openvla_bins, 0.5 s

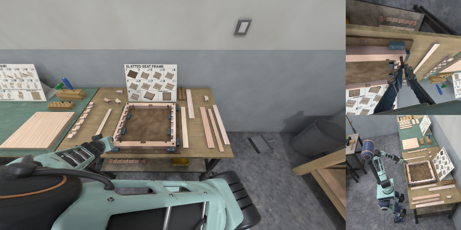R -364 142 659, -25 2 97, -93 29 -25, 9. Base. Head 0 49. Camera 689, 0 -66 -75

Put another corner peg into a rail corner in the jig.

128 137 139 128 128 128 0 128 128 128 128 128
